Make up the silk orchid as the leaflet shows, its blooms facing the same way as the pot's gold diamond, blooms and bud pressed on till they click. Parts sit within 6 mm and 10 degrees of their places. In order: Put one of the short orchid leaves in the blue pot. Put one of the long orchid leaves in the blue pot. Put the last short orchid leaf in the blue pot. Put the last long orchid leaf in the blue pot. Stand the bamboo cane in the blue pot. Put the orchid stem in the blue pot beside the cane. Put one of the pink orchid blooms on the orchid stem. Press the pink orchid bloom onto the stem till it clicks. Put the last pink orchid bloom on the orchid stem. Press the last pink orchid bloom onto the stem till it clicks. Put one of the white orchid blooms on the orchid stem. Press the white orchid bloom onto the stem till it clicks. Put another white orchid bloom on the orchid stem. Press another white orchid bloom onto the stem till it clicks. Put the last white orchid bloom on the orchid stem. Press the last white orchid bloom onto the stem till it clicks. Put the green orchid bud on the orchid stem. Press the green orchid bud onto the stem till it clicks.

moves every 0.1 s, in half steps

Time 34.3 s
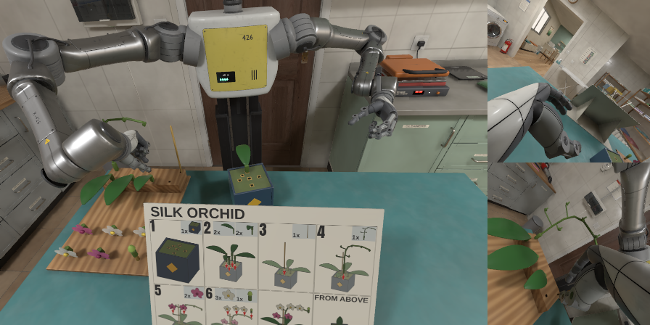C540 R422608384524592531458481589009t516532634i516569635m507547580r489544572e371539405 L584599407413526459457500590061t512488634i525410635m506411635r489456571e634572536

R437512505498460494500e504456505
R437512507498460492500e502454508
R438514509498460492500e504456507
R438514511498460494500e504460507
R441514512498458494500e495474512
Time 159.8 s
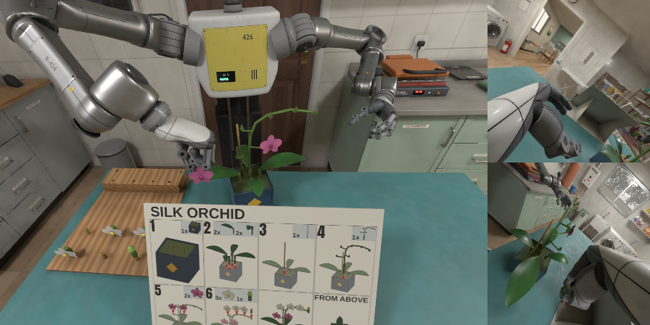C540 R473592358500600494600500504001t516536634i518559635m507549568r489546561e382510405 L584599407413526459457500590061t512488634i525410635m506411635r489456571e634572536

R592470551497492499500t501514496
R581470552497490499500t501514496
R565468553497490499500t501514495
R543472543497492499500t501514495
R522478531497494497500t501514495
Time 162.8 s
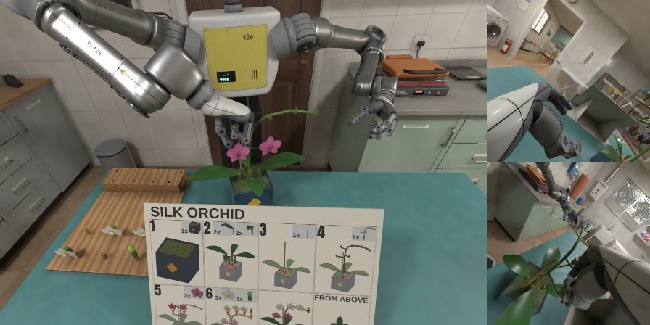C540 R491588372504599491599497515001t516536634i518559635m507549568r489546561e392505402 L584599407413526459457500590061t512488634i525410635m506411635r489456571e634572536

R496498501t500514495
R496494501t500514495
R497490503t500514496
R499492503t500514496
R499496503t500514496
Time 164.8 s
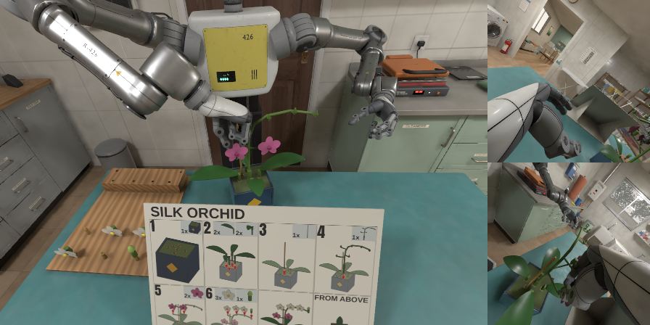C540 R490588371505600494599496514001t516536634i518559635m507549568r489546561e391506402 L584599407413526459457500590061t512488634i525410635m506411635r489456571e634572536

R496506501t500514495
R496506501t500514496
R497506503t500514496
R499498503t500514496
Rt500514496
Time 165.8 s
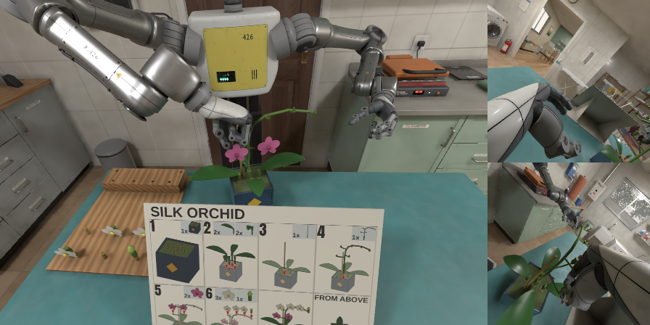C540 R490589371505600494599496514001t516536633i518559635m507549568r489546561e391507402 L584599407413526459457500590061t512488634i525410635m506411635r489456571e634572536

R497496503t500514496
R497492503t500514496
R499490503t500514495
Rt500514495
Rt500514495
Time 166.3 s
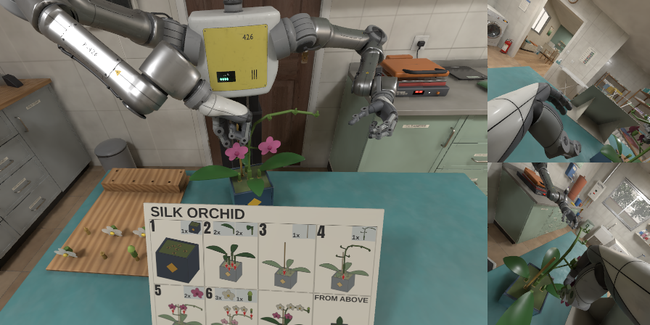C540 R490587371505600494599496514001t516536634i518559635m507549568r489546561e391506402 L584599407413526459457500590061t512488634i525410635m506411635r489456571e634572536

R496500501t500514496
Rt500514496
Rt500514496
Rt500514495
R497498503499500498500t500514495
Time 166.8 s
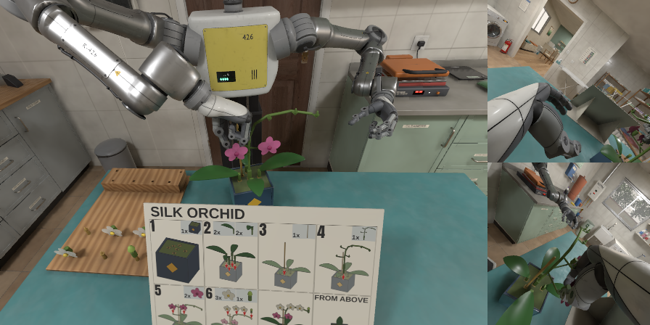C540 R490588371505600494599496514001t516536634i518559635m507549568r489546561e391506402 L584599407413526459457500590061t512488634i525410635m506411635r489456571e634572536

R497500503500500494500t500514495
R494502502500500494500t499514496
R494504502500500494500t499514496
R495504504t499514496
R497506503t499514495
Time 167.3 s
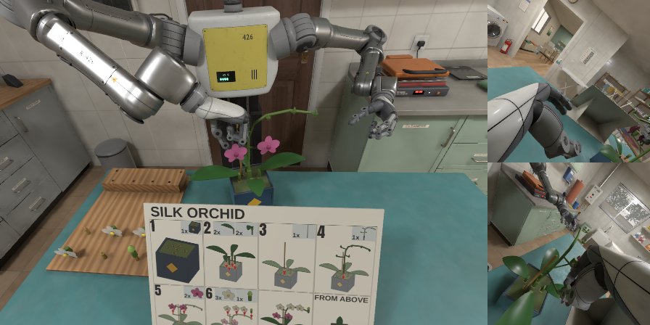C540 R490588371510599494599491514001t516536634i518559635m507549568r489546561e388510402 L584599407413526459457500590061t512488634i525410635m506411635r489456571e634572536

R499508503t499514495
R499498503t499514495
Rt499514496
Rt499514496
Rt499514496
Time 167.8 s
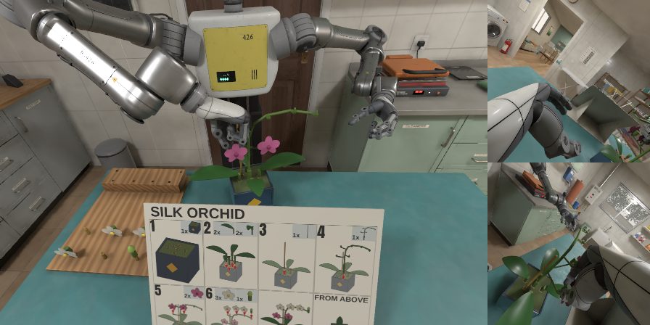C540 R490588371509599494599491514001t516536634i518559635m507549568r489546561e388510402 L584600407413526459457500590061t512488634i525410635m506411635r489456571e634572536

Rt499514496
Rt499514496
Rt499514495
R498494501t499514495
R499490503t499514495
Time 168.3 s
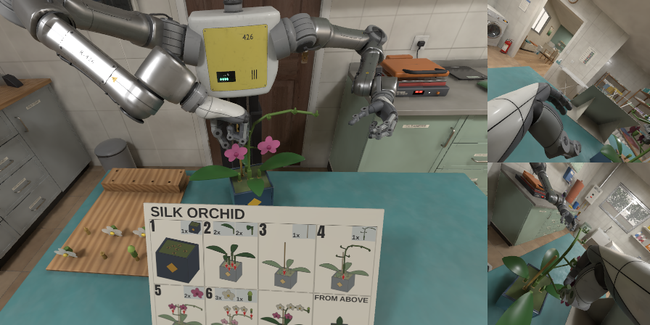C540 R490588371509599494599491514001t516536634i518559635m507549568r489546561e388509402 L584600407413526459457500590061t512488634i525410635m506411635r489456571e634572536

Rt499514496
R497496503t499514496
Rt499514496
Rt499514495
Rt499514495
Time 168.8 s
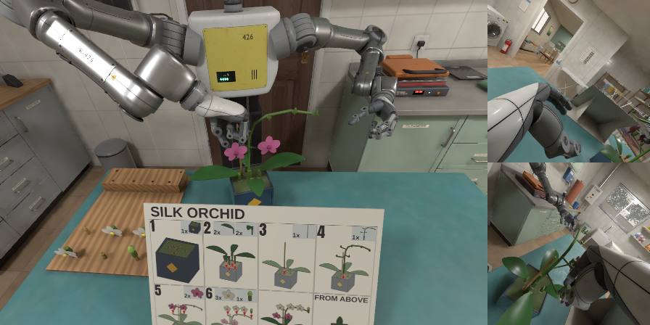C540 R490587371510599494599491514001t516536634i518559635m507549568r489546561e388509402 L584599407413526459457500590061t512488634i525410635m506411635r489456571e634572536

R497500505499504498500t499514495
R495500506497506499500t499514496
R495500506496506501500t499514496
R495502506498504501500t499514496
R497504505t499514495
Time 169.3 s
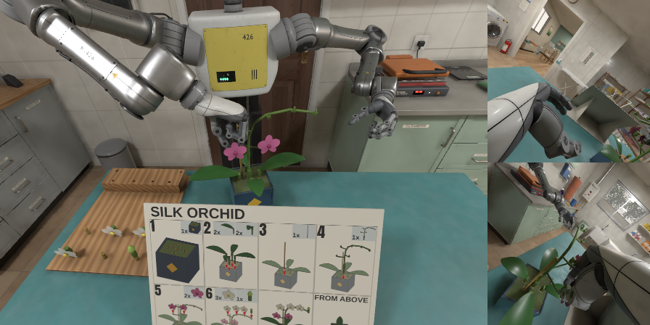C540 R490588372509599492599491510001t516536634i518559635m507549568r489546561e388508403 L584599407413526459457500590061t512488634i525410635m506411635r489456571e634572536

R497506503500502500500t499514495
R499506503t499514495
R499506503t499514496
R497506503t499514496
R496506501t499514496
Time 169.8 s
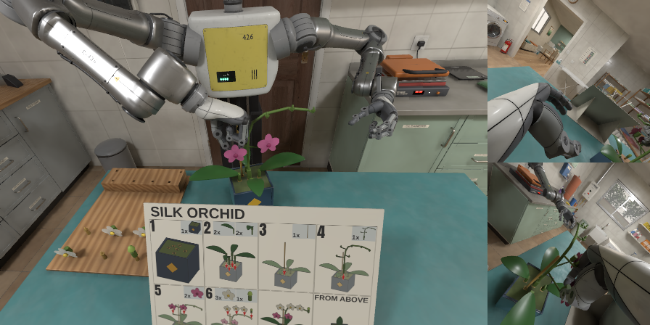C540 R490590372509599492599492509001t516536634i518559635m507549568r489546561e388508403 L584599407413526459457500590061t512488634i525410635m506411635r489456571e634572536

Rt499514495
Rt499514495
Rt499514495
Rt499514496
Rt499511497i502490497
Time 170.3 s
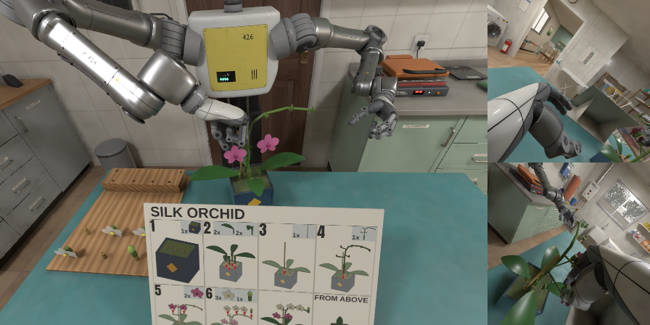C540 R490590372509599492599492509001t516536634i518559635m507549568r489546561e388509403 L584599407413526459457500590061t512488634i525410635m506411635r489456571e634572536

Rt500504499i501497499
Rt500499500i500500499
Ri499500500
Rt500499500i499500500
Rt500499500i500501500
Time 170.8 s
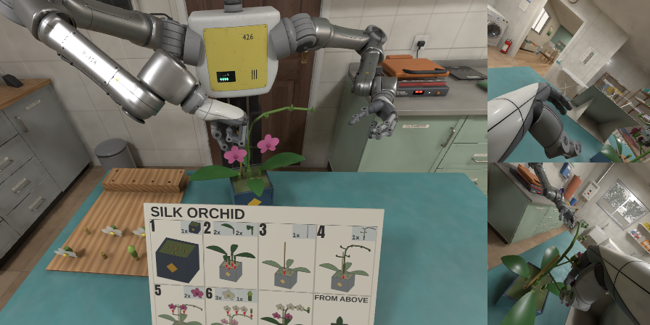C540 R490590372509599492599492509004t516534634i517561636m507548567r489546561e388509403 L584599407413526459457500590061t512488634i525410635m506411635r489456571e634572536

Rt500497499i500503499
Rt500496499i500504499
Rt500498500m500500501
Ri499505501m500500502r500498505
Rt500501501m500499507r500499506
